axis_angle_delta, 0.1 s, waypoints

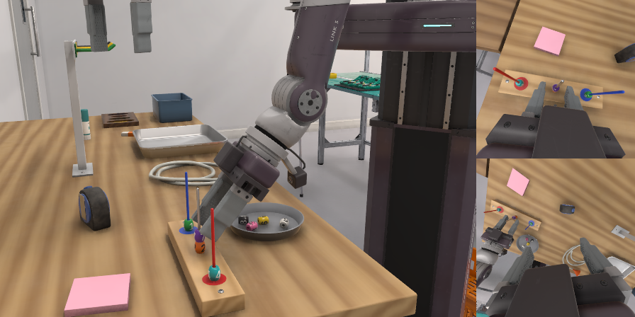R 452 -341 317, 0 0 -100, 0 -100 0, 94. L 487 -140 69, 51 -37 -77, -58 -81 0, 40. Camera 960 262 344, -78 -57 -28, -59 81 -1

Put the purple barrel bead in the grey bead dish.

right position: 0.0 0.0 0.0
left position: 1.1 -0.9 -0.5; rotation: -0.82 0.17 0.55 0.5
